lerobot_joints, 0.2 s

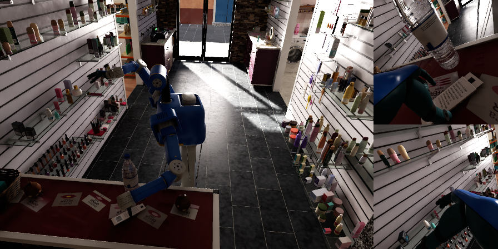R joints 117 80 -77 122 -124 91 -21, 587 -196 1453, 87 31 -37, 34 -94 0, 96, tips 15 -12 123, 21 105 124, 4 106 125. L joints -17 71 27 72 108 -98 -86, 324 616 993, -7 -4 -100, -48 88 0, 46, tips 15 -4 124, 16 -87 121, 7 -43 74. Torso joints 684. Base. Camera 129 1532 2113, -12 -84 -53, -99 14 1
{"right_j1.pos": 116.7, "right_j2.pos": 79.7, "right_j3.pos": -76.7, "right_j4.pos": 121.8, "right_j5.pos": -124.2, "right_j6.pos": 90.7, "right_j7.pos": -21.1, "right_grip.pos": 100, "right_thumb_x.pos": 15.4, "right_thumb_y.pos": -11.7, "right_thumb_z.pos": 123.2, "right_index_x.pos": 21.1, "right_index_y.pos": 105.1, "right_index_z.pos": 124.4, "right_middle_x.pos": 4.2, "right_middle_y.pos": 106.2, "right_middle_z.pos": 124.9, "left_j1.pos": -16.7, "left_j2.pos": 71.3, "left_j3.pos": 27.3, "left_j4.pos": 71.6, "left_j5.pos": 107.6, "left_j6.pos": -98.2, "left_j7.pos": -86.4, "left_grip.pos": 48, "left_thumb_x.pos": 15.1, "left_thumb_y.pos": -4.2, "left_thumb_z.pos": 124.1, "left_index_x.pos": 15.6, "left_index_y.pos": -87.1, "left_index_z.pos": 121.2, "left_middle_x.pos": 6.6, "left_middle_y.pos": -43.3, "left_middle_z.pos": 73.8, "t1.pos": 683.8, "forward.pos": 0.0, "left.pos": 0.0, "turn_left.pos": 0.0}

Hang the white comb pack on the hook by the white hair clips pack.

{"right_j1.pos": 116.7, "right_j2.pos": 79.7, "right_j3.pos": -76.7, "right_j4.pos": 121.8, "right_j5.pos": -124.2, "right_j6.pos": 90.7, "right_j7.pos": -21.1, "right_grip.pos": 100, "right_thumb_x.pos": 15.5, "right_thumb_y.pos": -11.7, "right_thumb_z.pos": 123.2, "right_index_x.pos": 21.1, "right_index_y.pos": 105.1, "right_index_z.pos": 124.7, "right_middle_x.pos": 4.3, "right_middle_y.pos": 106.2, "right_middle_z.pos": 124.8, "left_j1.pos": -16.8, "left_j2.pos": 71.0, "left_j3.pos": 27.2, "left_j4.pos": 71.7, "left_j5.pos": 107.4, "left_j6.pos": -98.0, "left_j7.pos": -86.4, "left_grip.pos": 45, "left_thumb_x.pos": 15.1, "left_thumb_y.pos": -7.2, "left_thumb_z.pos": 123.1, "left_index_x.pos": 14.6, "left_index_y.pos": -85.1, "left_index_z.pos": 121.2, "left_middle_x.pos": 6.6, "left_middle_y.pos": -43.3, "left_middle_z.pos": 73.9, "t1.pos": 683.8, "forward.pos": -0.1, "left.pos": 0.0, "turn_left.pos": 0.0}
